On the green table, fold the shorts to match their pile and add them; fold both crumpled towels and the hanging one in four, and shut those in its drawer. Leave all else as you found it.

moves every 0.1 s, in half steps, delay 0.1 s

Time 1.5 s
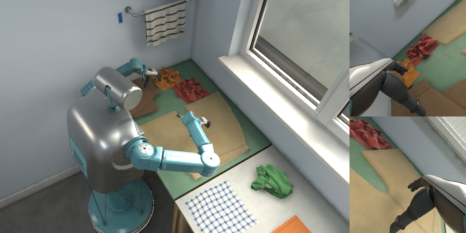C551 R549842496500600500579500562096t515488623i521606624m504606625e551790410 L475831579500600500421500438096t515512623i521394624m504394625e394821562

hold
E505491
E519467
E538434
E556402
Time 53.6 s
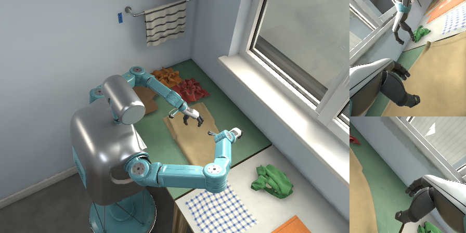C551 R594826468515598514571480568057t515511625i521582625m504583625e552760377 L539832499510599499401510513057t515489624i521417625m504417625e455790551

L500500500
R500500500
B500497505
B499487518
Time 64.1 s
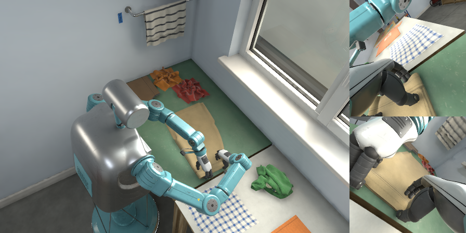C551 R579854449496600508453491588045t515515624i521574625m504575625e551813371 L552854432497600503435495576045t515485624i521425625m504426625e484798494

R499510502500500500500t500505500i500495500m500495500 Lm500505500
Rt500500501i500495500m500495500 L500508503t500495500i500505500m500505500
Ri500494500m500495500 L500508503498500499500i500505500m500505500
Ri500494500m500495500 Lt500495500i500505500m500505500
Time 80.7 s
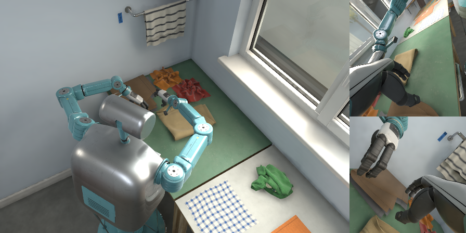C551 R492833543473589535445455571057t515511624i521583625m504583625e551784446 L459834523509600498402510516057t515489625i521417625m504417625e366790504

R576496468493504495500 L531494482500472500500
R573496470493504495500 L534494483500472500500
R569498472491502496500e536486470 L534496483500472500500
R567500473493502495500e533488469 L536498482499470498500
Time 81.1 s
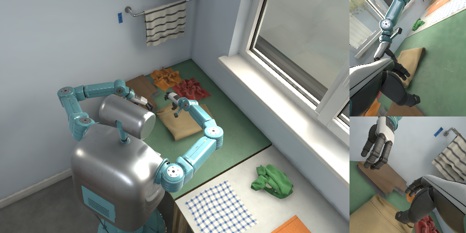C551 R508832536477592531445461574057t515511624i521583625m504583625e561781439 L466833520509600500400509496057t515489625i521417625m504417625e368790506

R566498474493502495500 L536498482501470497500
R562498476493502495500 L535498480500470500500
R559500478493502495500 L536500482500470500500
R555500480493504495500 L536500482500470500500
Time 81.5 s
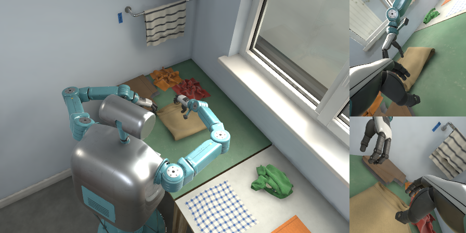C551 R522832531481594527445467577057t515511624i521583625m504583625e567780433 L474832516509600502404510475057t515489625i521417625m504417625e375793508

R554500481493504495500 L536500482500468500500
R553500484493504495500 L538500483500468500500e557516516
R553502484493504495500e513490486 L542500481500468500500
R551504485493504495500e510488490 L542500481500466500500
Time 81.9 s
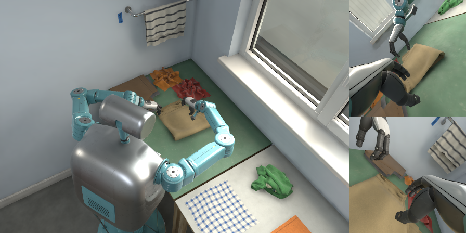C551 R534832527485596522446473580057t515511624i521583625m504583625e571779429 L482832512509600504412510453057t515489625i521417625m504417625e386797512

R549504486493502495500 L544502480499466503500
R549506486490502494500 L545504481499466503500
R547508485490504494500 L545502481500466500500
R545508486493504495500 L545502481500464500500
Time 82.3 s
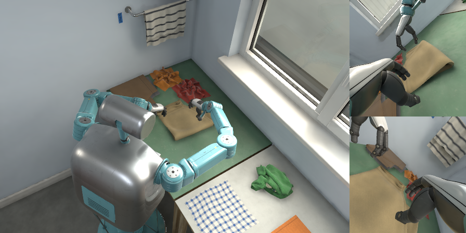C551 R544834523489598516447480583057t515511624i521583625m504583625e572778427 L491833508506600506426508433057t515489625i521417625m504417625e404801513

R541508488493504495500 L545504481498464501500
R541508491494504497500 L545504481499466503500
R536508491494502497500 L542504481501466502500
R532508491495502496500 L538504483500464500500e578502479
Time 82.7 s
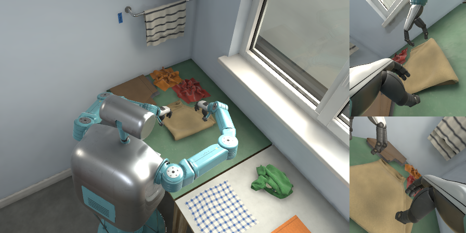C551 R553835521492599512449486585057t515511624i521583625m504583625e573779426 L500834505504600506446507416057t515489625i521417625m504417625e422804509

R528508493495502496500 L537506484500464500500e571490480
R525508495496502498500 L536506486500466500500e568480482
R520510495497502499500 L533506486500466500500e563478482
R517510497497502499500 L529506486500466500500e560478480
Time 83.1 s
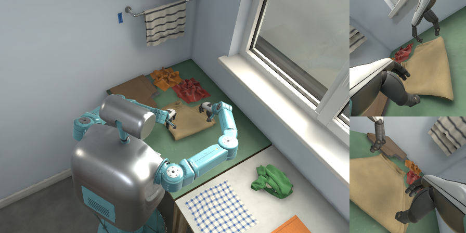C551 R559837519495599509450490586057t515511624i521583625m504583625e573779426 L508835501502600507470507405057t515489625i521417625m504417625e436801506

R517508497 L527508487500466500500e556478477
R514508497499502498500 L528510489500466500500e554480474
R515510498499502498500 L528512489500466500500e552474475
R515510498497502499500 L526514490500466500500e550468474
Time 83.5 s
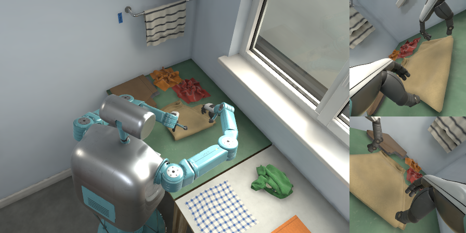C551 R563839519496600508451491587057t515511624i521583625m504583625e573780426 L514837499500600507495507400057t515489625i521417625m504417625e448796500

R511510498 L525514491500466500500e548470470
R511510498499500498500 L522514490500466500500e546476467
R509512499499500498500 L520516491500466500500e542484464
R506512499 L518516492500468500500e538490462
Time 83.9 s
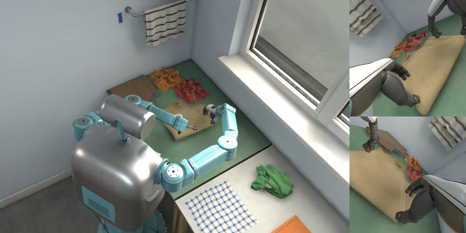C551 R565841518496600506451492587057t515511624i521583625m504583625e572782427 L519840497498600507520507402057t515489625i521417625m504417625e458791494

R504510500 L517516493502472499500e532494463
R502508499 L513512495502478499500e526498469
R500506500 L510510497500484500500e518500478
L503506498500490500500
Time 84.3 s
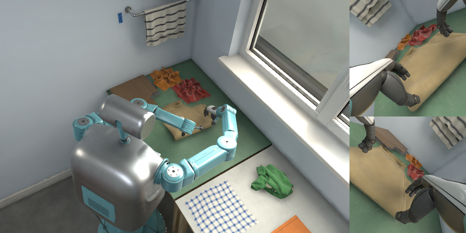C551 R566843518496600506451493587057t515511624i521583625m504583625e572783427 L522843496497600507539507408057t515489625i521417625m504417625e464791487

hold
hold
hold
hold
